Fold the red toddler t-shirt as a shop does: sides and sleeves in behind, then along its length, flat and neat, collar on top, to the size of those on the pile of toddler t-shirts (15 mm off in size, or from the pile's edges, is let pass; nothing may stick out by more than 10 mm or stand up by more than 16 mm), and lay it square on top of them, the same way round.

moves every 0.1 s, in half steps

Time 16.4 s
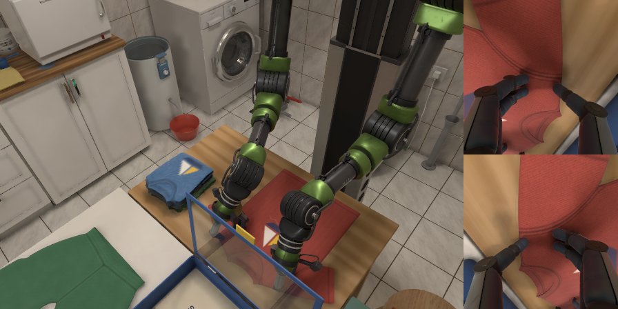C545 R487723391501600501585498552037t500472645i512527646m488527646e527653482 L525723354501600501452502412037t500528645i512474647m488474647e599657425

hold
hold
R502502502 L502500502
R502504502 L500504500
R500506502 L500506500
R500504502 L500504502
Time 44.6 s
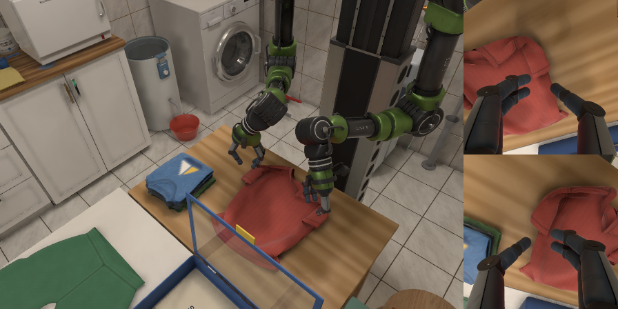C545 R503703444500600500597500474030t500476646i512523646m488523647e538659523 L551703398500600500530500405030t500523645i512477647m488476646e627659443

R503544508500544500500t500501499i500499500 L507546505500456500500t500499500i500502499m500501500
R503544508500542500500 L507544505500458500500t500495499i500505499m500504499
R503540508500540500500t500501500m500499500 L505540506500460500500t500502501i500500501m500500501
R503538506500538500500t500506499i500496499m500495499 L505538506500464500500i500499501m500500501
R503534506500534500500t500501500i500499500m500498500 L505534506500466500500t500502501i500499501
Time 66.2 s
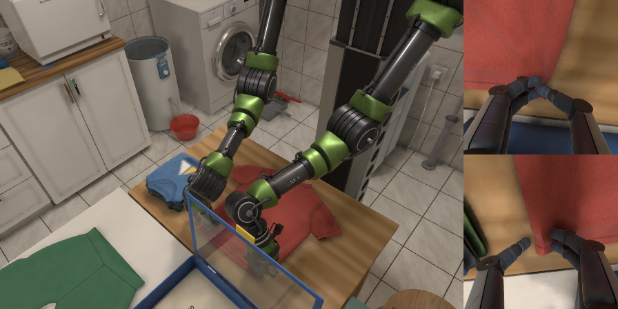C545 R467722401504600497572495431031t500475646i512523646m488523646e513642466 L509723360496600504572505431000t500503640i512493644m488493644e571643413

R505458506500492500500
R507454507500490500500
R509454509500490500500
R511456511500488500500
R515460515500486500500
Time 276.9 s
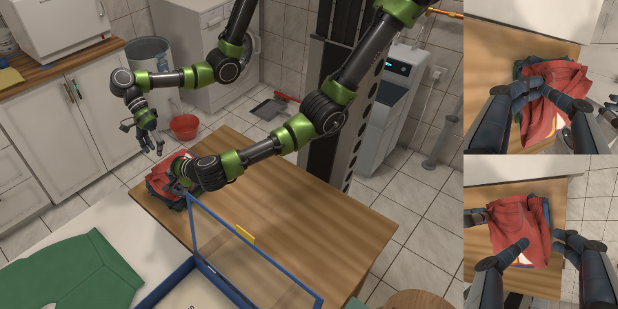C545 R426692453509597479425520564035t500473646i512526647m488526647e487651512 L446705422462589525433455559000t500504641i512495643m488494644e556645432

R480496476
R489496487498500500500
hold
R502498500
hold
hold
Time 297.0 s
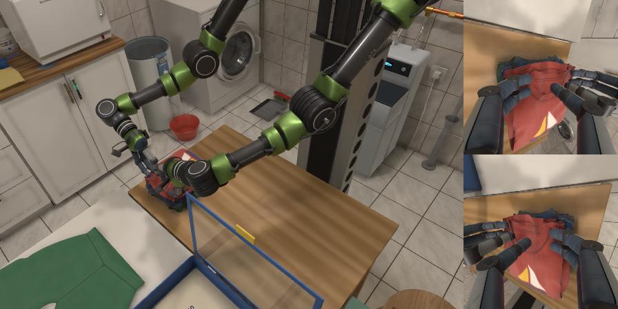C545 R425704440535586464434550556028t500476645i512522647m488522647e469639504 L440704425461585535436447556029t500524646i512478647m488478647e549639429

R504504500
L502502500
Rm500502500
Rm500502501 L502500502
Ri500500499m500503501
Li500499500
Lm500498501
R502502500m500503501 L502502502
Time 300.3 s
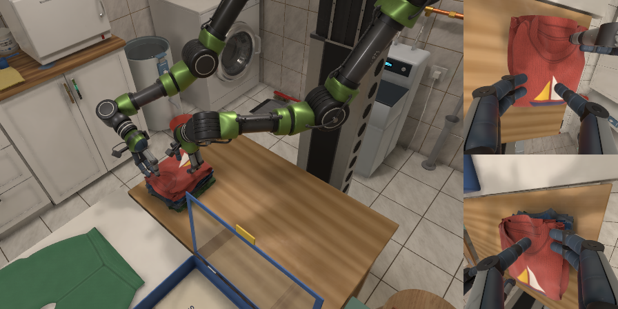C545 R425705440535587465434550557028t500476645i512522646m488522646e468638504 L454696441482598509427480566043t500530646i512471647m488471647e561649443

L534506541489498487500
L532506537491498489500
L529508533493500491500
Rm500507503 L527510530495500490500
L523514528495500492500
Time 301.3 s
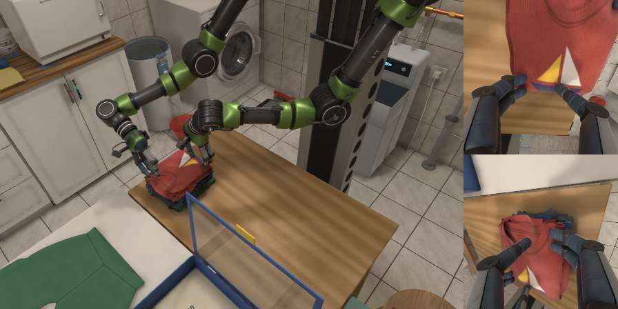C545 R425705440535587465434550557028t500476645i512522646m488522647e468638504 L462703451495600502425495566043t500531646i512470647m488470647e564651449

L502518500
L502514500
Rm500508501 L502512500
L502510500
L502508500
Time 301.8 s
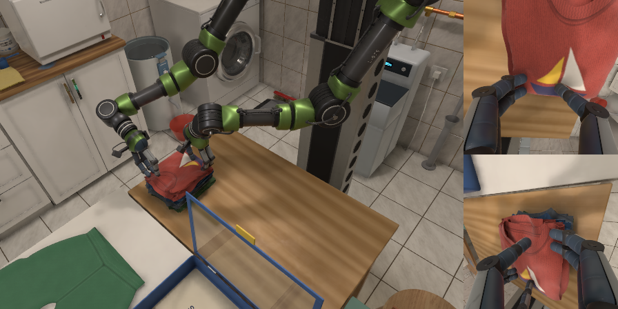C545 R425705440535587465434550557028t500476645i512522646m488522646e468639504 L462706451495600502425495566043t500531646i512471647m488471646e564651449

hold
Lm500499500
Lt500501499
Li500499499
hold
Li500498500m500499501
R504496500 L502498500
R504492500 L504492500
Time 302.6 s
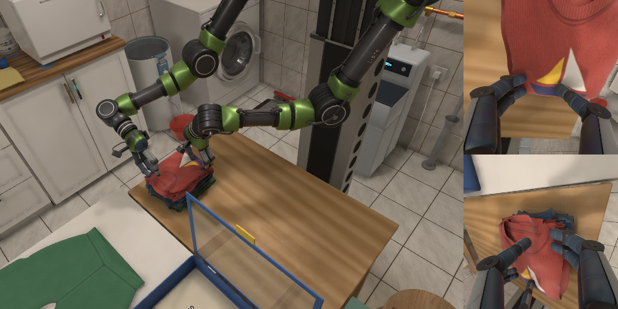C545 R425705440535587465434550557029t500476645i512522646m488523647e469639504 L462706451495600502425495566044t500531645i512470646m488470647e564651449

R504488500498500502500 L504488500
R504484500 L504484500
R504480502498500504500m500504501 L502480500
R504478502500500504500i500501500m500502500 L502476500t500500501i500501501
R504474502503500506500i500501501m500499500 L504472498502500504500i500501500
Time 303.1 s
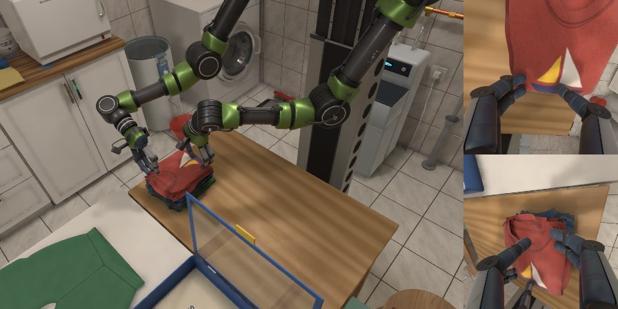C545 R425701440533587464433549556032t500476645i512522646m488528648e471641505 L462703451495600502425495566045t500532645i512469647m488470647e564651449

R502472504503500508500t500499500m500496499 L505470493503500508500t500499500i500502500m500501499
R501472506505500510500i500501500 L509470487503500510500
R499474510505500510500t500499500i500501500 L508470483503500512500
R497478512505500510500 L508474475505500514500t500496500i500503500m500503500
R497482514507500509500t500499500i500501500 L503478466507502515500t500498500i500502500m500502500
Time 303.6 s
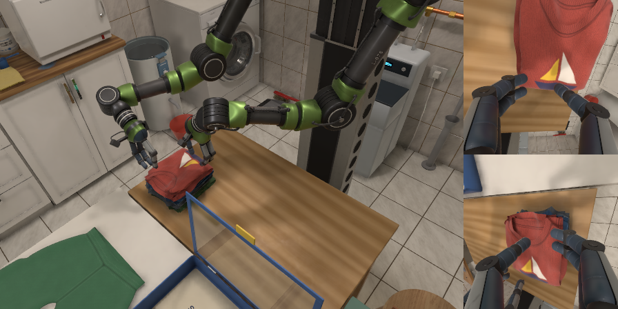C545 R424696442527591467430542558031t500475645i512524647m488525647e475644506 L463696448487599505426487566040t500529645i512472647m488472646e568653448

R495486514507500509500 L500482454509502515500t500496499i500504499m500503500
R495488514507502509500 L495484444512502517500t500501500i500501500m500499500
R496492516505502510500 L492488438511500515500t500500501m500500501
R498494518505500510500t500499500i500501500m500501500 L490490437511500515500t500501500m500499500
R498494516505500508500 L487492443509500513500t500497500i500502500m500503500
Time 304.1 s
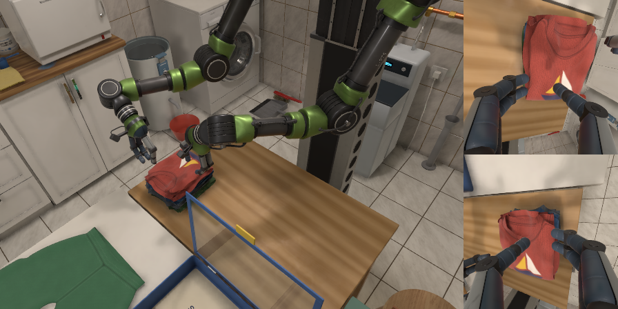C545 R423694445520594471428534560033t500474645i512525647m488525647e477645508 L461694435475596513429473565038t500528645i512473647m488472647e569653443

R499496516505500508500 L485494449507502509500t500499500i500501500m500501500
R501498514503500506500 L486498453507502507500i500499500
R503500516503500506500t500499500i500501500 L484498455507500507500i500499500
R503500514503500506500 L484498459505500508500
R505500514 L484500461505500506500
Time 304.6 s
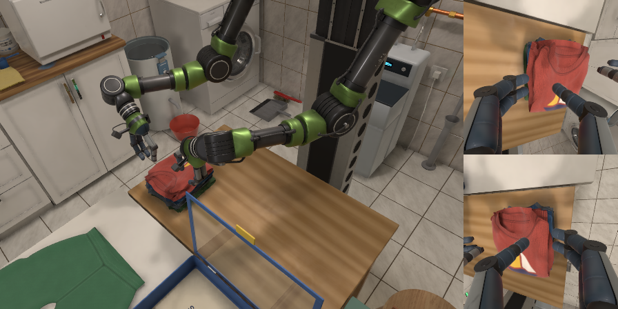C545 R422694449516595474426529561035t500473645i512526647m488526647e479647509 L456693425470594518432465564037t500527645i512473647m488473647e566651438

R505500512500500504500 L485500465
R505502512 L487502469502500504500
R505500508500502502500 L490500481
L497500490
hold
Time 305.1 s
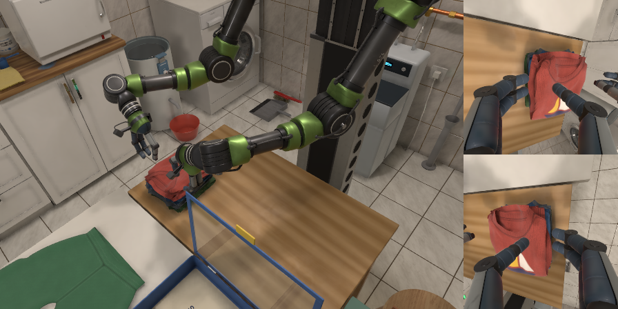C545 R423695450514595474427528562035t500473645i512526647m488526647e481648511 L454694420468593520432463564037t500527645i512473647m488473647e562648434

R502498500
hold
Rt500499500i500501500m500501500 Lt500501500
R506500503 L504500502502500502500
R511502507498498500500t500498500i500502500m500502500 L506502503504500504500
R513504511496498498500 L509506505506500503500
R513506513494500499500t500498500i500502500m500503500 L509506507506500503500t500501500i500499500m500499500
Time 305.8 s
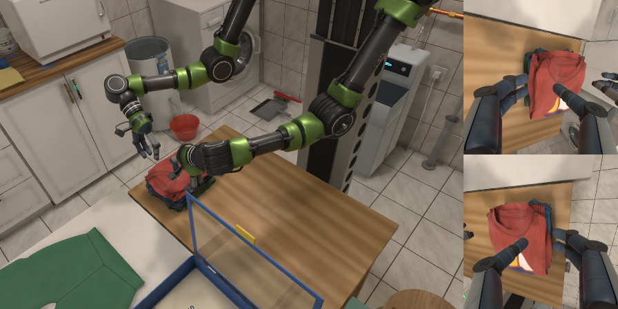C545 R423695451515595473426529561039t500471645i512527647m488527647e482649511 L454694421467592522433461563037t500528645i512473647m488473647e563649434

R513506513494500499500 L509508507506500503500
R515508513494500499500t500498501i500502500m500502500 L509508507507500505500t500502500i500498500m500498500
R515508511494498497500t500498501i500502500 L509510505507500505500
R515510511t500498500i500503500m500502500 L509512505507502505500i500498500m500498500
R515510511496500496500 L509512505t500501500
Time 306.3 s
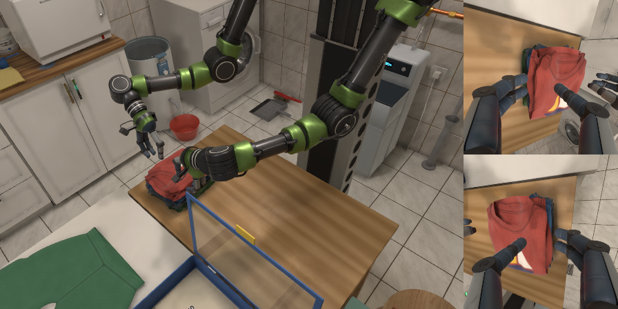C545 R426697454517593468426533559044t500469646i512530647m488530647e484650514 L455697422464589526434456561041t500530645i512471647m488471647e565650435

R515512513496500496500t500498500i500502500m500503500 L509512505506500503500t500501500
R515512513493500495500t500498500i500502500 L509512505507500505500
R515512511493498495500t500497500i500502500m500503500 L509514505507500505500t500501500i500499500m500499500
R513512511495498494500i500502500 L509516505506500503500
R513514511495498494500t500498500i500503500m500502500 L507518505506500503500t500501500i500499500m500499500
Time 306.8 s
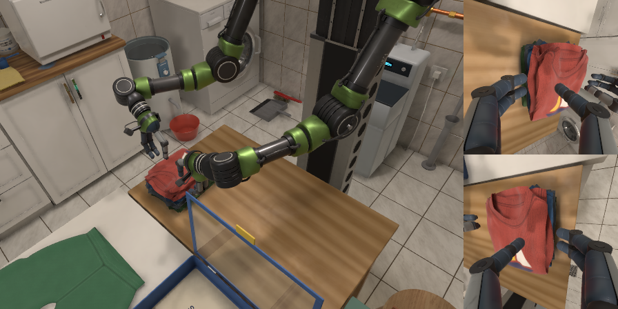C545 R429700456520591465428538557050t500465646i512533647m488533647e486651516 L456700423461587530436451559044t500531645i512470647m488470647e566650435

R513518509495498492500i500502500 L507520505506500503500i500499500m500499500
R513518507495500492500t500498500i500503500m500502500 L507522505507500505500
R513518505497500492500i500502500 L505522506
R513518505499500492500 L503522506504500504500
R512516503501498494500 L501516508
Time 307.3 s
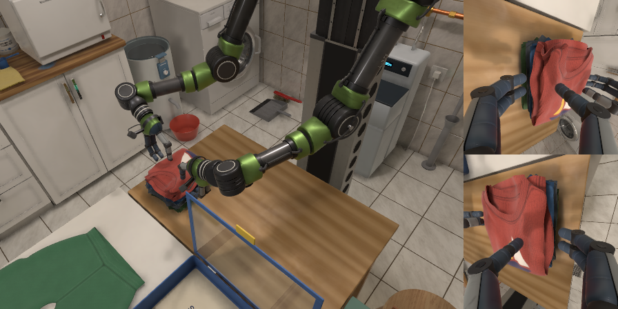C545 R431705458526589462430544556055t500463646i512536647m488535647e486651516 L457705424459584534437447557045t500531645i512470647m488469647e567650434

R510512499502500496500 L499514508
R512508495502500496500 L497508510
R513504493502500498500 L495506511
R513500491 L495498509
R511494491 L495492507
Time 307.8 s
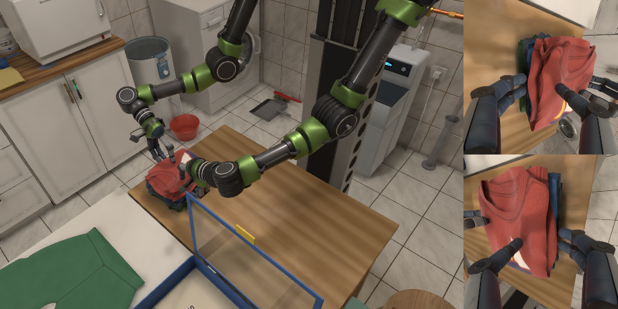C545 R433707457529589464431545556055t500463646i512536647m488535647e486651516 L456707427458584535438446557045t500531645i512469647m488469647e566650435

R511492493 L497490506
R509490493 L497490506
R510492495 L497492506
R508492495 L497492506
R508494495 L499494506
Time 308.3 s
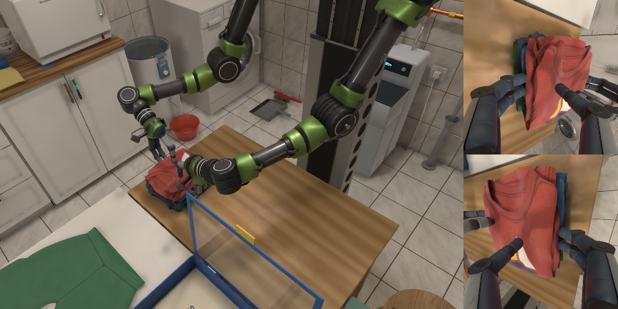C545 R435706455529589464431545556055t500463646i512536647m488535647e487652516 L454706428458584535438446556045t500531645i512469647m488469647e565650435

R508496495 L498494504
L498496504
R506498497
hold
hold
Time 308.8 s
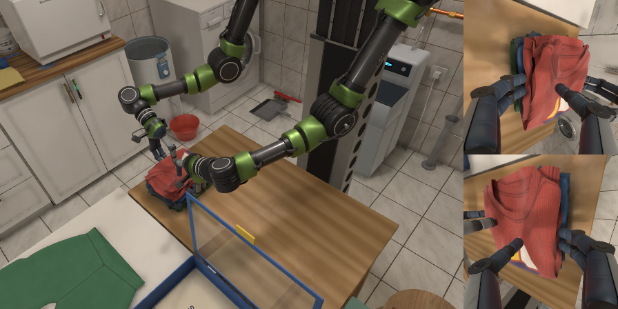C545 R436705455529589464431545556055t500463646i512536647m488536647e488652515 L453705429458584535438446557045t500531645i512469647m488469647e565650435

R504498500
hold
Rm500500499
hold
R500498504 L506498497
R497496506 L510498495
R493496511 L513496491
R491496511500500502500 L513496491
R493496511500500504500 L513496491500500498500
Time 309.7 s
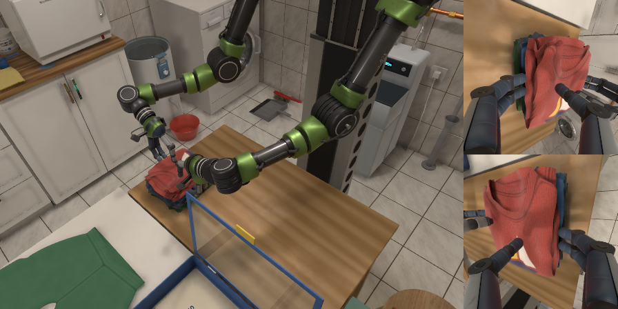C545 R434705456529589464431545556055t500463646i512536647m488536646e487652516 L455705427458584535438446556045t500531645i512469647m488469647e566650435

R493494509 L511494493498500496500
R495490507503500506500 L509490493496500496500
R494486503503502508500 L507486493494500497500
R494482499505502510500 L505482493491500495500
R491478495505502510500t500501500 L503478494487500493500
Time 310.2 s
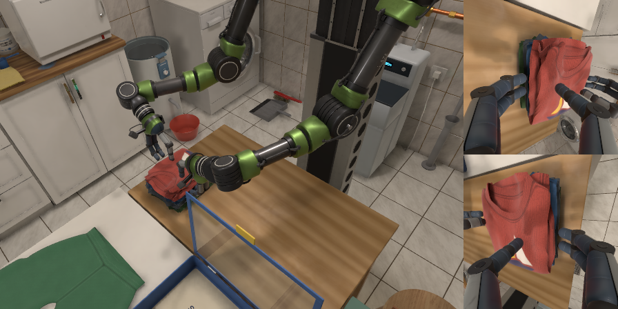C545 R432703457524591465429541557055t500463646i512536647m488536646e488652516 L456703425461586532436450558045t500531645i512469647m488469647e567651435

R489474491507502511500i500499500m500499501 L499476494487500491500
R489474489507502511500m500500501 L497474494487500491500
R489476487509502511500m500499500 L496474496487498491500
R489478487509500509500 L496476496487498491500
R487480485509500509500t500504499i500497499m500497499 L493478495489498493500
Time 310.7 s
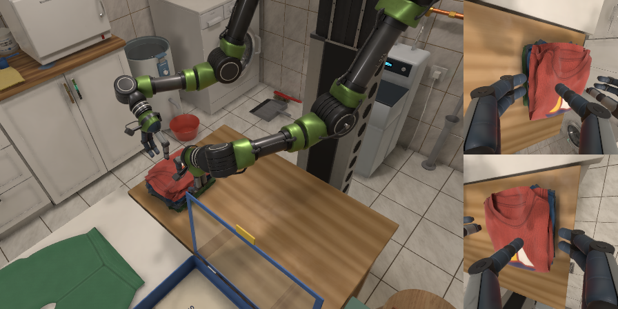C545 R429698455516594470427532560054t500464646i512535647m488535646e488652515 L455698424467592522433460562045t500531645i512469647m488469647e565650436

R487480485507502507500t500501500i500499500m500499500 L491480495491500493500
R486482483509502507500t500504500i500497500m500497500 L491480495491500493500
R486482483509502507500t500499500i500499500m500500501 L491482495491500493500
R486484483509500507500t500499500 L493484495493500493500
R489484485507500505500 L495484492493500495500
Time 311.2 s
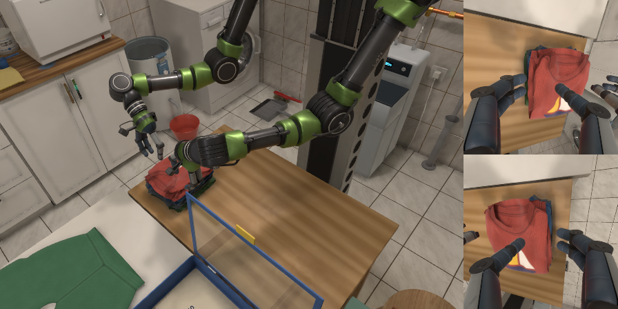C545 R425695451511597477426523563050t500466645i512533646m488533647e485650512 L453694423472595516430469565045t500531645i512469647m488469647e561648436

R493488489504500504500i500501500 L497488494
hold
hold
hold
R504492502498502504500t500498500i500502500m500501499 L506492499t500503500i500497500m500497500
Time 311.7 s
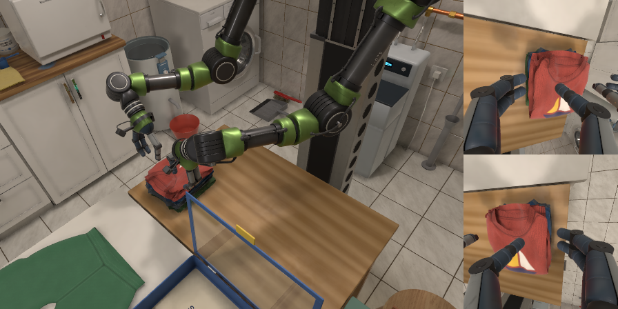C545 R424693450509597478425521563051t500466645i512533646m488534647e484649510 L453693422474595514430471565045t500532645i512469647m488469647e560648435

R504484504497502506500t500496500i500504500m500504499 L508484499498500500500t500504500i500496500m500496500
R505478506497502508500t500496500i500504500m500504500 L512480499496500500500t500505500i500495500m500495500
R505476506497502508500t500496500i500504500m500504500 L514478499494500501500
R507476505497502508500t500496500i500504500m500504500 L514476499494500501500t500505500i500495500m500495500
R509474507497502508500t500496500i500504500m500504500 L516474499494500501500
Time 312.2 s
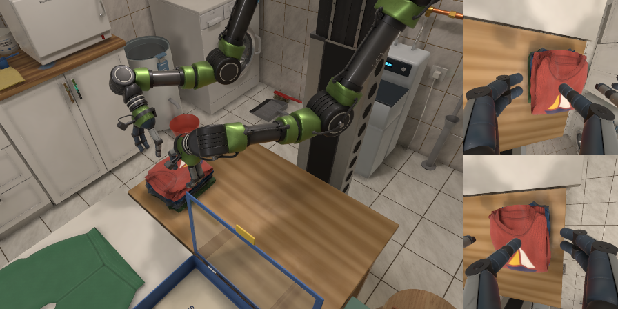C545 R424689451503597476425518564062t500460645i512539646m488539646e487651512 L455689421473596511430473566058t500538645i512463647m488463647e562649436

R509472509495502511500t500495500i500505500m500505500 L518474500494498503500t500506500i500494500m500494500
R511472509495502511500 L520474502494498503500t500504500i500496500m500496500
R513474511495504511500t500495500i500506500m500506500 L522476502492500503500t500507500i500493500m500493500
R513474511495504511500i500504500m500504500 L524474502492500503500t500504500i500496500m500496500
R515476513495504511500t500494500i500507500m500506500 L528476503492500503500t500507500i500493500m500493500
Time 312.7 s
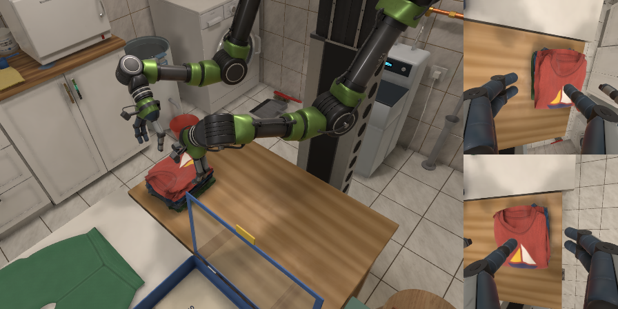C545 R426683453494596472426515565075t500453645i512545646m488546647e492653515 L459683422471596506430475567073t500546645i512456647m488456647e566651438

R515476513495502511500t500496500i500504500m500503500 L528478503492500503500t500504500i500496500m500496500
R517478514493502511500t500493500i500507500m500507500 L530478503492500503500t500507500i500493500m500493500
R518478516493504511500t500496500i500503500m500504500 L533480505492500503500t500504500i500496500m500496500
R522480520493504511500t500493500i500507500m500507500 L537478507490500503500t500507500i500493500m500493500
R524478522495504511500t500496500i500504500m500504500 L541480508490498505500t500504500i500496500m500496500
